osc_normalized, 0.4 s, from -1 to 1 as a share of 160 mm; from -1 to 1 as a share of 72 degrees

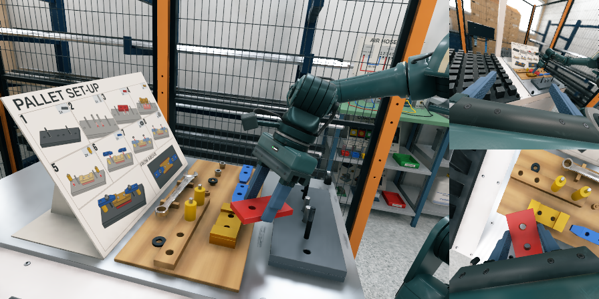R 472 -271 101, 34 -3 -94, -8 -100 1, 54. L 439 278 287, 31 -95 -7, -95 -31 3, 110. Base. Camera 751 78 376, -46 -81 -37, -88 46 8

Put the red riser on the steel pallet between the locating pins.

[-0.564, -0.061, 0.171, -0.002, -0.001, 0.481, 0.17, 0.000, 0.000, 0.000, 0.000, 0.000, 0.000, -1.00, 0.000, 0.000, 0.000]
